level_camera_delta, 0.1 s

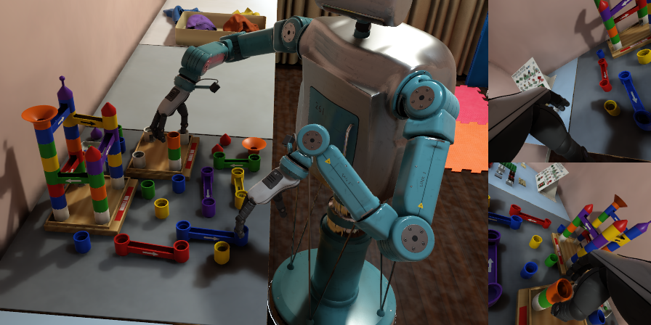R -178 776 1265, 2 100 0, -76 1 -65, 57, tips 16 11 124, 21 83 126, 4 83 125. L 71 746 853, 0 100 0, 86 0 51, 96, tips 15 12 123, 21 -106 124, 4 -106 125. Base. Camera 1663, 2 57 82, 100 -4 0

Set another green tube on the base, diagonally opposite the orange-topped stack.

R481467514500507500501t500500500i500500500m500501500 L500500500 B500500500
